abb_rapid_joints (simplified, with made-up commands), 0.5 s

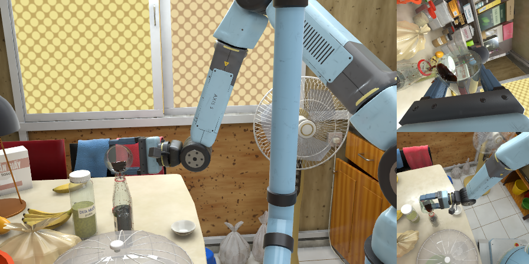R joints -51 46 12 118 138 68 -74, 388 704 241, -17 98 -7, 18 10 98, 70. Camera -522 213 593, 93 26 -27, 27 -96 -2
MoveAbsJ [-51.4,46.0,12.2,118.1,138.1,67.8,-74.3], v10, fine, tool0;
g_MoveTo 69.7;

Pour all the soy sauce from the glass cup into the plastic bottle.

MoveAbsJ [-51.9,45.9,11.6,118.5,138.6,69.2,-77.4], v10, fine, tool0;
g_MoveTo 60.4;
